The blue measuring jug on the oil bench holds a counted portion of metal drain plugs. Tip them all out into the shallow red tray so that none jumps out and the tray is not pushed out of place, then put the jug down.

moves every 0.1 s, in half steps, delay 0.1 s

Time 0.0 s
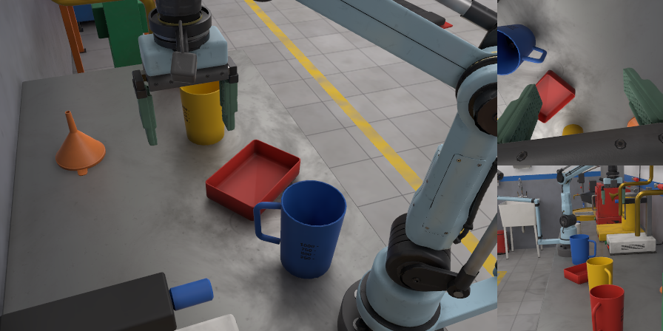C541 R479589374500600500405500468094

hold
R501504502500506500500
R507510505502516499497
R512520509503530498500
R516526510505542496494
R518530514506550495500
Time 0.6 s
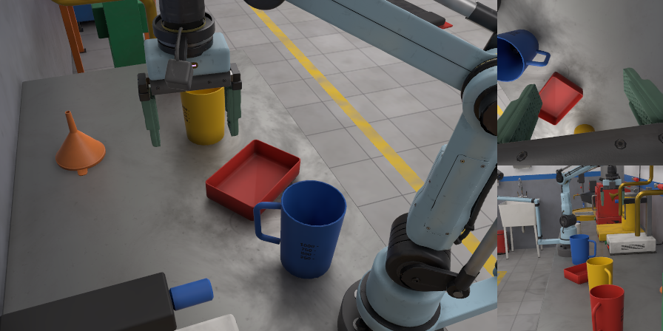C541 R481592375501600501402501482089

R520534515506552495500
R520536515506554495500
R521536514505554493495
R521536514505554493500
R520536512506554495500
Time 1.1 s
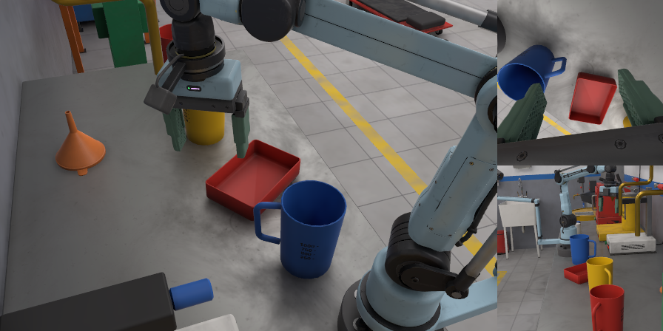C541 R486601379507600504404506528083

R520538512506556495500
R521538514506556495495
R521538514506554495500
R520538512506554495500
R520540512506554495500
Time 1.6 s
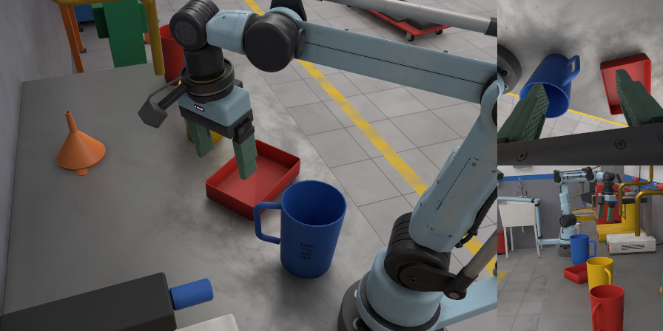C541 R491611382514599505428507569078

R520540512506556495495
R520540512506556495500
R520540512506554495500
R520540512505554496500
R520540512505554496496
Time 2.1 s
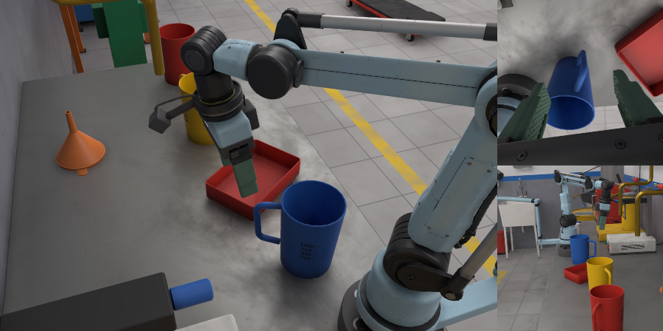C541 R496621385520598502468505595073

R519542511506554495500
R519540511505550493500
R515534509505542496500
R512526509503532498500
R508516504503520498500
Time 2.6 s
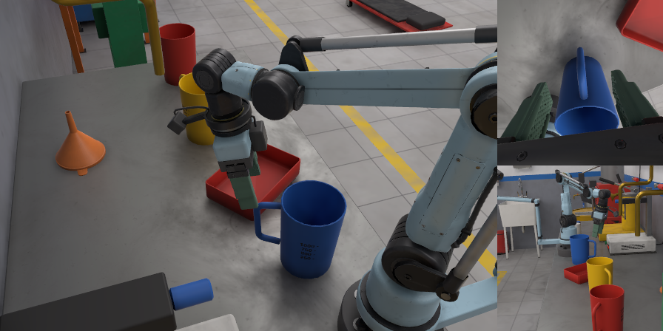C541 R500630388523597497510501599069

R504506502502510499500
hold
hold
R500504500499498498490
R506528498498498494500
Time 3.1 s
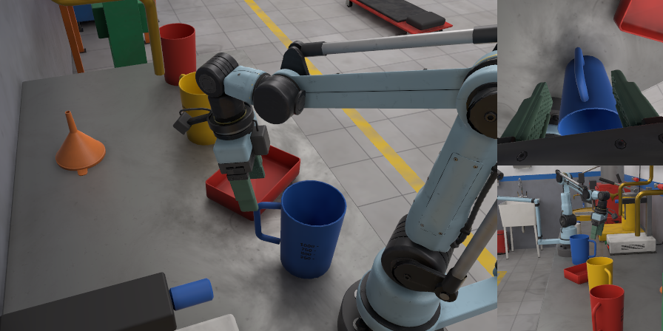C541 R501632388523597496517500599069

R513556497499498488476
R523580497499498486500
R530588497499498486474
R531578494498500491500
R526560495499500496500
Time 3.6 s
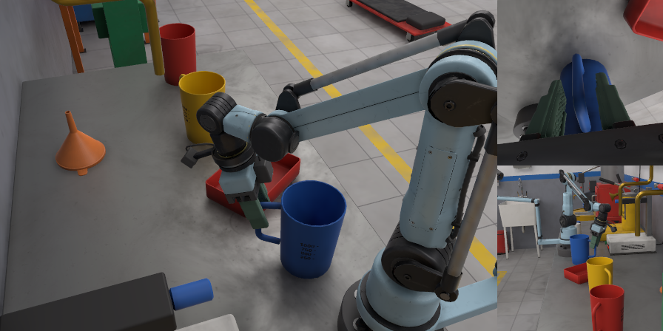C541 R506648387533594495516500599036

R516532498
R506512501
hold
R500500500500500500464
hold
hold
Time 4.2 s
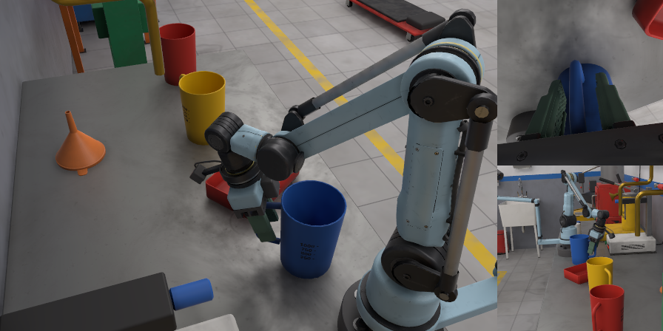C541 R509654387534594495516500599036

hold
hold
hold
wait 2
R498480501
R498460504
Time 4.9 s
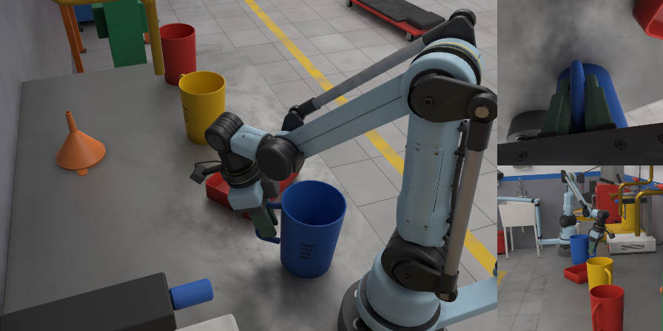C541 R509654387534594495516500599016

R496448508
R496450511
R496468508
hold
R500498500
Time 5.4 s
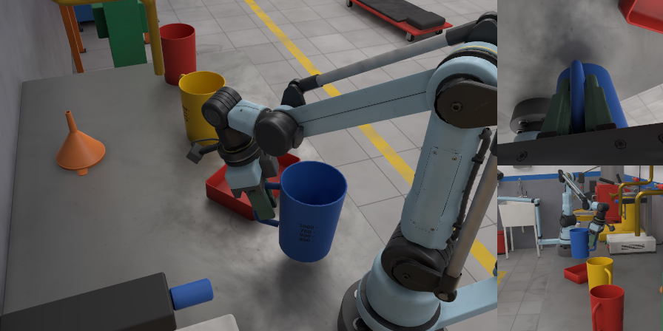C541 R508644389533594495516500599016

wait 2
R500478500499502508500
R500458503499504521500
R501442504499508534500
R501438507498510542500
R490438520497510548500
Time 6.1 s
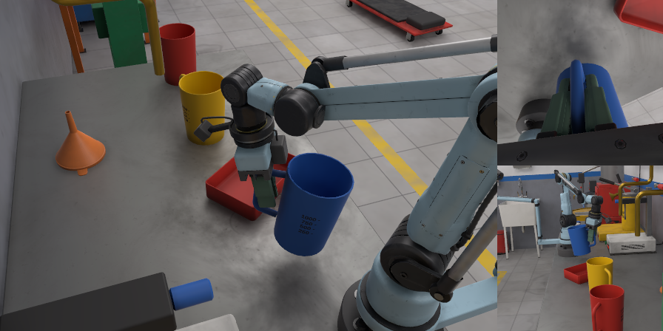C541 R508636389516598493519504598016

R476444537497510551500
R450454562497508548500
R426464584499508547500
R411474598498508542500
R408480603498508540500
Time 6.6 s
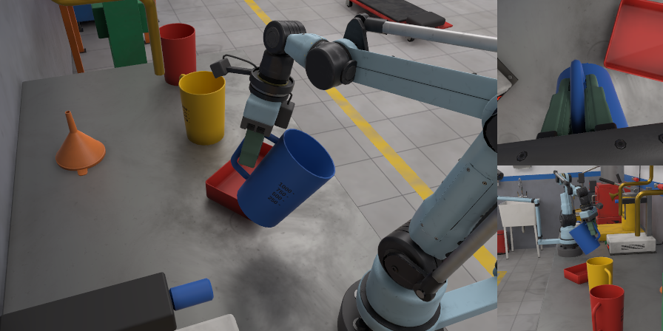C541 R496624403473596491523515596016

R406486604498508537500
R406492604498508537500
R408498603500508538500
R411502600499508541500
R430508588497508545500
